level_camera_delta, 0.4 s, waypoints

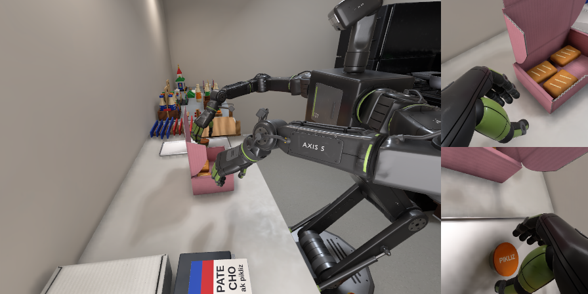R -106 426 990, -16 98 14, -61 1 -79, 77, tips 15 1 124, 21 93 125, 4 93 125, -13 93 122, -28 95 107. L 17 356 535, 7 91 40, 99 -1 -16, 36, tips 15 -22 124, 21 -73 125, 4 -72 126, -13 -73 121, -28 -74 109. Base. Camera 1312, -2 44 90, 100 5 0

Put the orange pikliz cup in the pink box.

R499519502500500500501t500500500m500499500r500501500l500500500 L500500500500500500501t500500499i500500500l500500500 B500500500
